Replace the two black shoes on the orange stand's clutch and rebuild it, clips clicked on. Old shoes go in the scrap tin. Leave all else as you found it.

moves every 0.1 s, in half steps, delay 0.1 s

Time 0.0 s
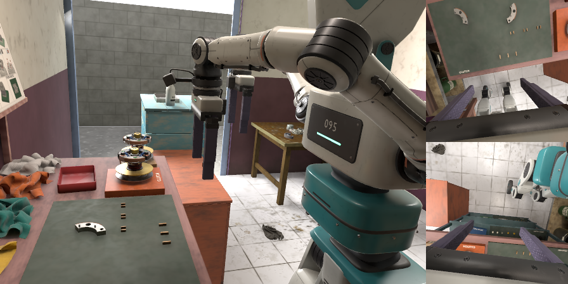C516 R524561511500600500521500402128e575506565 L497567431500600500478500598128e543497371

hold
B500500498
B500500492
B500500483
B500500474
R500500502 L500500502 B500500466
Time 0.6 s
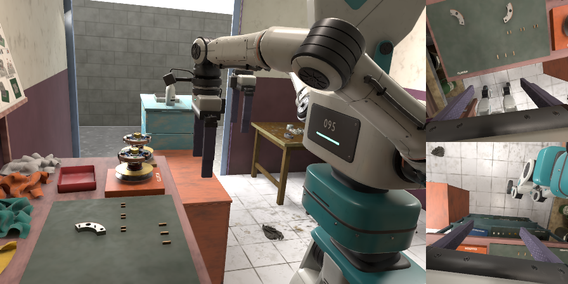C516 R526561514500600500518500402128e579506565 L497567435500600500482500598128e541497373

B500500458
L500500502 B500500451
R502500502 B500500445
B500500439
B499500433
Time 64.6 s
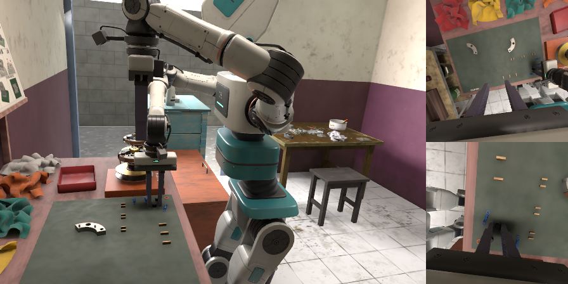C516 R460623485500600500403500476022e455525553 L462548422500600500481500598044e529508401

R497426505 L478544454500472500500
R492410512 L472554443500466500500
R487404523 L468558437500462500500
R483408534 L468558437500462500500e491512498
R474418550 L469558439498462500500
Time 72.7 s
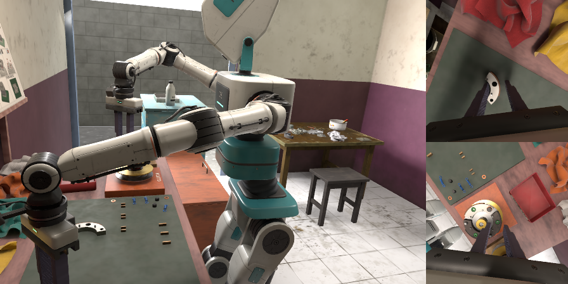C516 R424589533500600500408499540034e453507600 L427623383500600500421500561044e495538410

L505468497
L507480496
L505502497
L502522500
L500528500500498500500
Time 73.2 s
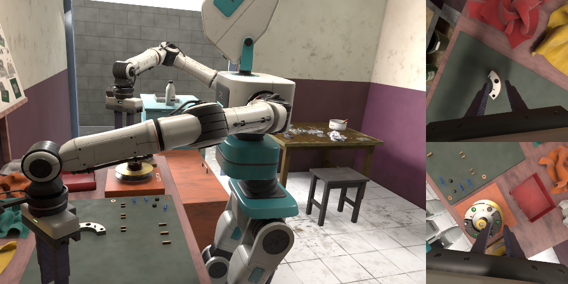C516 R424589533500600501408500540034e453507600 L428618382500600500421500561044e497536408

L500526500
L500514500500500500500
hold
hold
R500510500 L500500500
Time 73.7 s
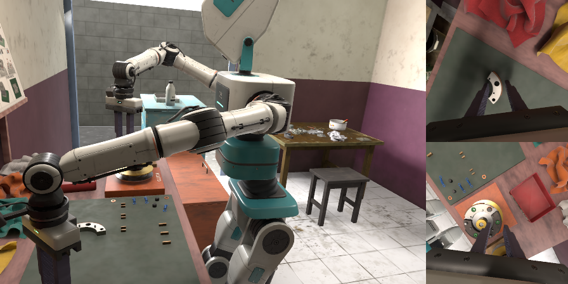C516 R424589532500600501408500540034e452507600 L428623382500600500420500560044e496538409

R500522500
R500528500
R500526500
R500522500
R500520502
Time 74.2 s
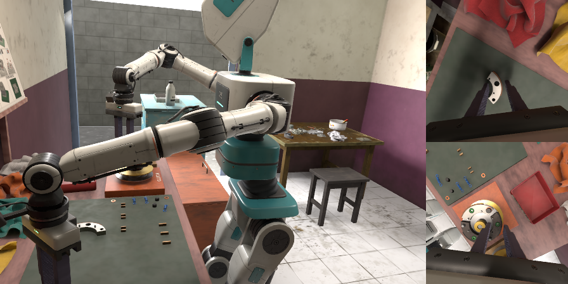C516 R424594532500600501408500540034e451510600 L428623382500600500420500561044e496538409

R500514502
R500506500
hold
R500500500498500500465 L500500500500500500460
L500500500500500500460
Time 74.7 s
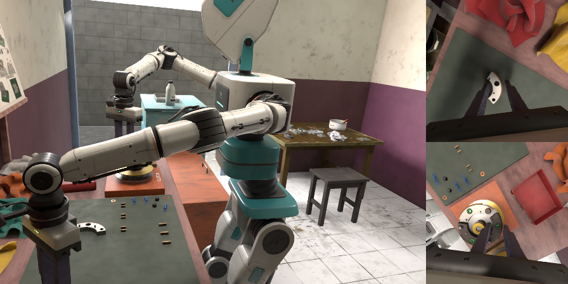C516 R424597533500600501408500540034e451511600 L428623382500600500420500561044e496538409

L500500500500500500460
hold
L500500500500500500461
hold
hold
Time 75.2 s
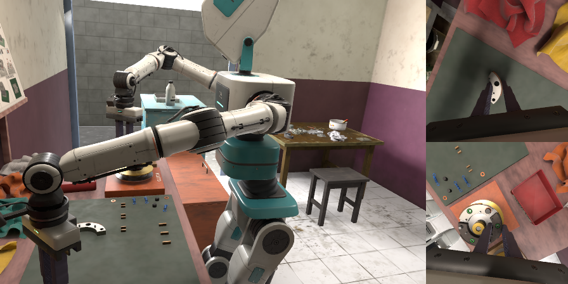C516 R424597533500600500408500540027e451511600 L428623382500600500420500561028e496538409

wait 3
R500482498 L500478500
R498464498 L500452502e505470497
R492452500500504500500 L499424506500496500500e508456498
R480448500498510502500 L499406515500494500500
R449464501498518502500 L500402527500494500500
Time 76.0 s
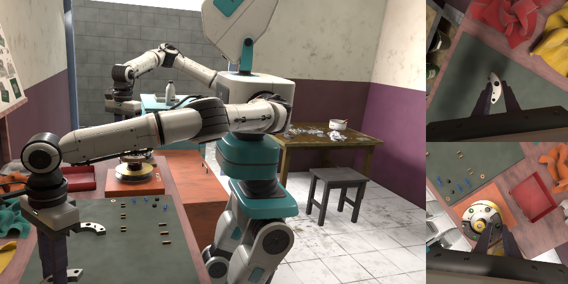C516 R422590533500600500409500542027e452509600 L428611383500600500419500559028e498533408

R416478499499524504500e495502468 L498406539500494500500
R398490501499526504500e489514457 L496418556500492500500
R394496500497528507500e486524452 L495428573502492498500
R396510502497530507500e483536446 L495442585502492500500
R398526501497532507500e483546440 L495456593500494500500
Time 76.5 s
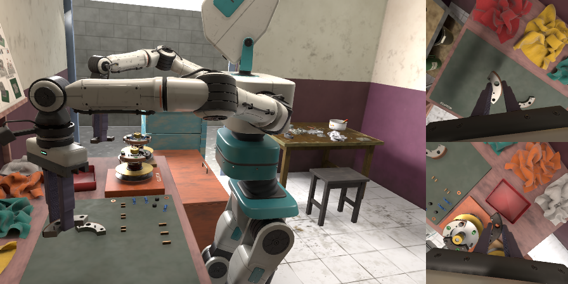C516 R398586532497600499422498562027e450511592 L427588398500600500415500553028e501520408

R410548499495534507500e486554444 L496470597500494500500
R426570499495534507500 L495480601502494500500
R447586501495534507500 L495488603502494500500
R465594501497532507500 L495494603502494500500e481478525
R484580499497524505500 L493498604502494500500
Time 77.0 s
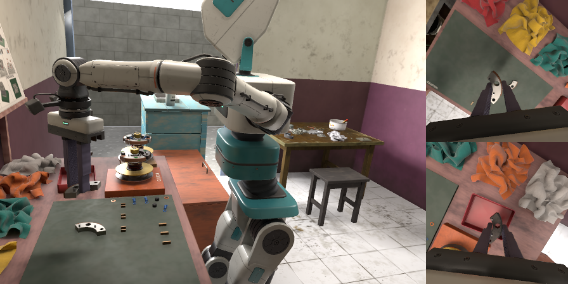C516 R379603532492600497445498584027e446527577 L426582425500600499412500548028e500514411

R494556499497514505500 L493500604502494500500
R498528502498506502500 L495502603502494500500
R500510502500502500500 L495502603500496500500
L495504601500496500500
R502498500 L496508595500494500500e468488543
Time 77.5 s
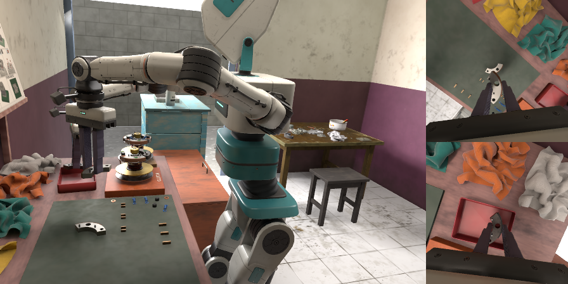C516 R377614532489599496454498589027e446534577 L424582453500600499410500544028e493509420

L497510574e475492536
L498510549502498500500e485498524
L499506525502498500500
hold
hold
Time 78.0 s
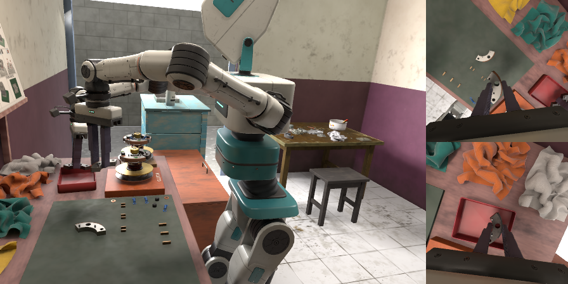C516 R377614532489599496454498589027e446534577 L423585468501600500409501540028e486508429

hold
hold
R496512499498498502500 L500500500
R493526497498494502500
R496538499
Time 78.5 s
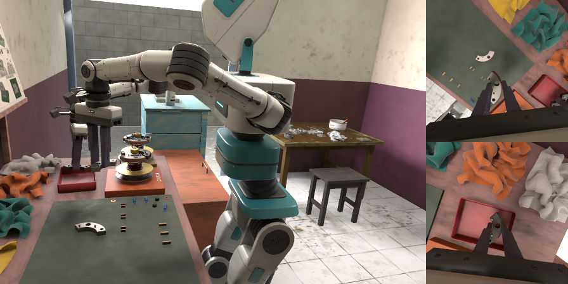C516 R377615532488599495452498588027e446534577 L423585468500600500409500541028e486508429

R500544498
R500534500500500502500
R500522500
R500512500
R500514500500500500510
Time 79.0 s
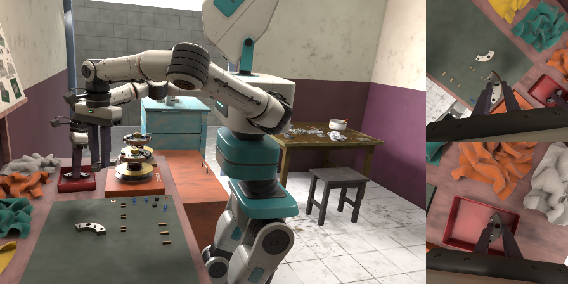C516 R376623532488599495451498587028e446540575 L423585468500600500409500541028e486508429

R500512500500500500508
hold
hold
R500502500
hold
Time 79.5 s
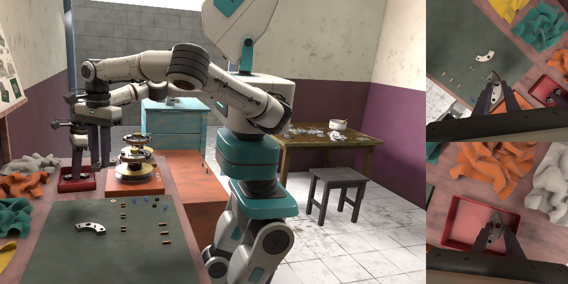C516 R376625532488599495451499587036e446541575 L423585468500600500409501541028e486508429

R500496500
R500476500
R500448500500502500500 L501496504
R500422502500512498500 L501490522
R501404506499522496500 L500484547
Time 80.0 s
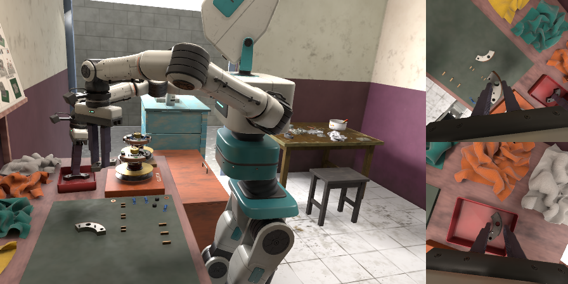C516 R376617532488599495453498588036e446537576 L423585469501600500409501540028e486508429

R502396512499530494500 L500486578
R504398520498536492500 L501490600
R507406531498538492500 L503494610
R511418543499536494500 L503498610e475490573
R512434559501536494500 L501500610
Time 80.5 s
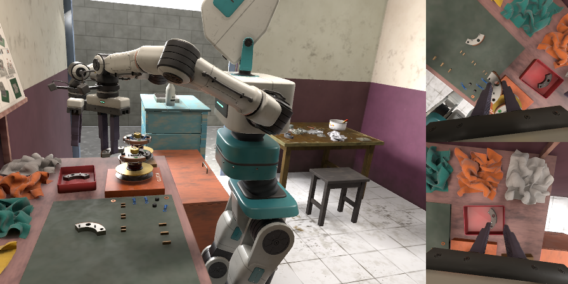C516 R377590538492600497482502598036e447524577 L423582493501600499409501541028e480506442

R515450572500538492500 L501500610
R519472588501538494500e510464576 L501504610
R522488602501536494500e515468589 L500508608
R523500608501534494500e519478588 L501518602
R522506604501532494500 L502528587500500502500
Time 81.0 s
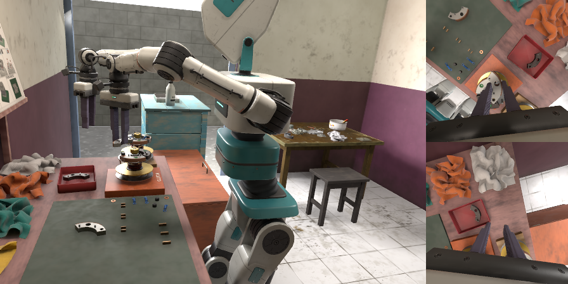C516 R382581561497600499517502598036e449514595 L423583523501600500409501541028e474508465

R518512578501528496500 L501532553
R512516549501520496500 L498528519
R505510522502510498500 L498518502
hold
R500500500
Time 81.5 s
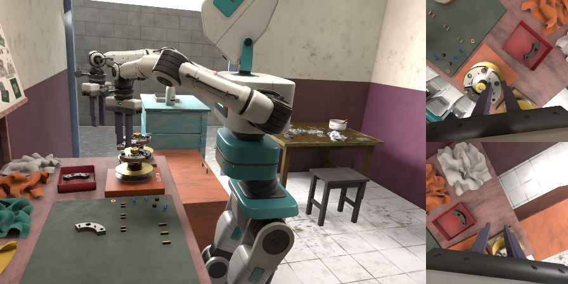C516 R385584576500600500536500593036e453513610 L423590533500600500409500540028e472513476

hold
hold
L500500498500498500500
hold
L502502498500496500500
L502502500500496500500
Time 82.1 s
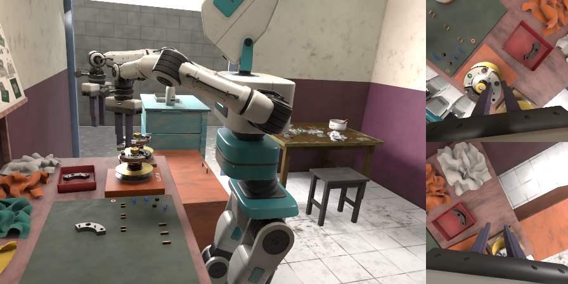C516 R385584576500600500535500594036e453513610 L423590532500600500408500540028e471513476

L500506500
L500510500500498500500
L500514500
L500516500
L500520500
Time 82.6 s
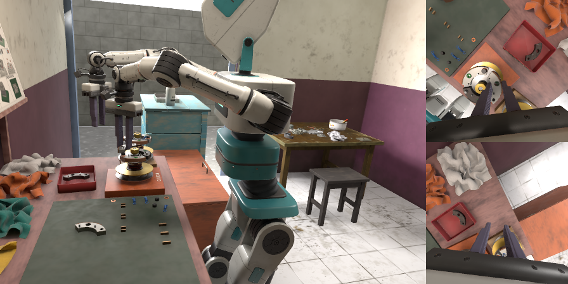C516 R385584576500600500535500594036e453513609 L424593532500600500407500537028e471514475

L502524500
L502526500
L502526498
L502518498
hold
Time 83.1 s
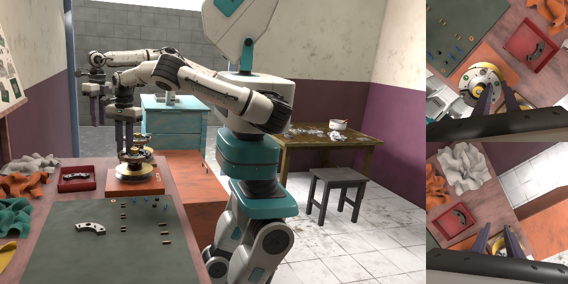C516 R385583576500600500535500594036e453513609 L423597532500600500407500537028e470516475

L502510500
L502504500
L502500498
L502500498500500500510
L502500498500500500506
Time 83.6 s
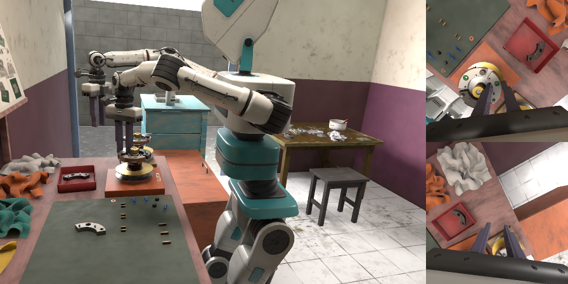C516 R385584576500600500535500594036e453513610 L423597532500600500407500537028e470516475

hold
hold
hold
L500500500
hold
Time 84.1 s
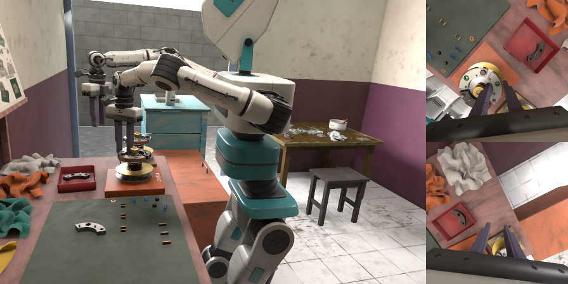C516 R385584576500600500535500594036e453513609 L424597532500600500407500537034e470516475

hold
hold
L500476500
L500454498500498500500
L501452484500488500500e510468490
R504500497500502500497 L501464465500478500510
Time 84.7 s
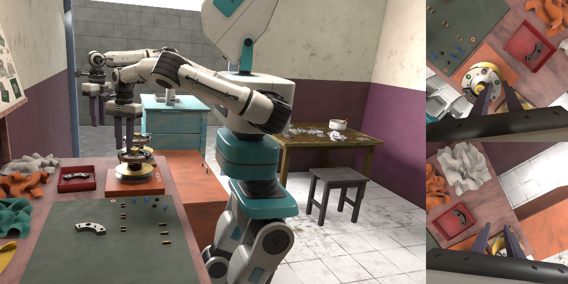C516 R385584576500600500535500594036e453513609 L424592532500600500407500537034e471514475

R516494488500504500500 L499478445500470500500
R530486477500508500500 L500488431500466498500
R551486463500514500500 L500492422500462498500
R569490451500518500500 L500494420500462500500
R578494445500520498500 L499496418500462500500
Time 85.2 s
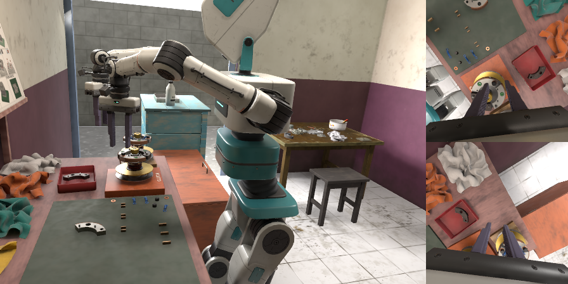C516 R392582571500600500541500591033e455509612 L423587517500600500400500509044e474507463

R582496444500520498500 L499498416500462500500e521484444
R580498442500520498500 L499498416500462500500e524484448
R580498444500518498500e517468492 L499498416500462500500e522488448
R580500442500518500500 L499500416500462500500
R580504442500520498500 L501502416500464498500
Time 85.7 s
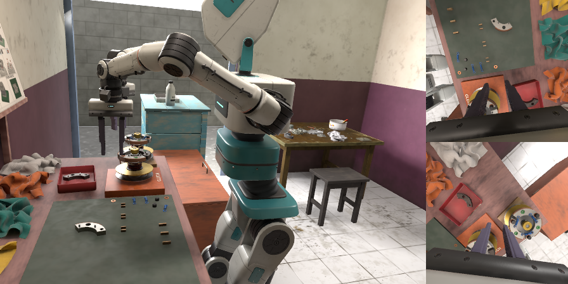C516 R414581556500600500557500582033e460500614 L423586494500600501404500473044e480503446

R580508444500520498500 L499506418498464498500
R578510445500520498500 L498508423498462500500
R576516445498522498500 L499510427500462500500e519512455
R569526449498522500500 L499514429500462500500e515518456
R548532465500516500500 L499522435500462500500e514520460
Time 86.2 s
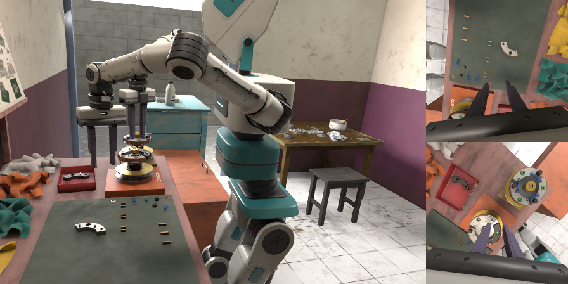C516 R436583540500600500572500569033e463493607 L423587472500600500420500441044e486504434

R525530482500512498500 L500524441500462500500e513526463
R511520494 L501530445498464500500e509526467
L499534449498464500500e508526472
L498540453500462500500e505532474
L498544460500462500500e504530479
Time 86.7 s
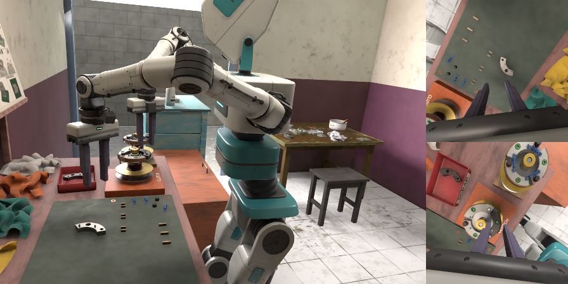C516 R443589535500600500578500562033e462492602 L423595456500600500446500416044e489510424

L499550465500462500500
L500556473500462500500e497532486
L500562480498464500500e495542487
L499564488498468500500e492538493
L499556494500476500500e492526500
